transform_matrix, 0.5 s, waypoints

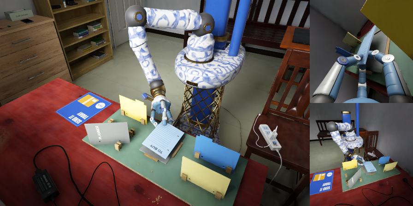R 517 42 816, 79 61 -10, 0 -17 -99, 12, tips 0 -2 145, 16 13 146, -15 13 146. Base. Camera 1037 323 1377, -67 -42 -61, -52 86 -2
matrix: 0.615 0.000 0.788 0.517 -0.777 -0.167 0.607 0.042 0.131 -0.986 -0.102 0.816; gripper: 0.012; thumb: 0.000 -0.002 0.145; index: 0.016 0.013 0.146; middle: -0.015 0.013 0.146
base: 0.000 0.000 0.000

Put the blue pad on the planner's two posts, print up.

matrix: 0.626 -0.060 0.778 0.518 -0.763 -0.258 0.593 0.043 0.165 -0.964 -0.207 0.807; gripper: 0.010; thumb: 0.000 0.017 0.133; index: 0.009 -0.006 0.139; middle: -0.009 -0.005 0.140
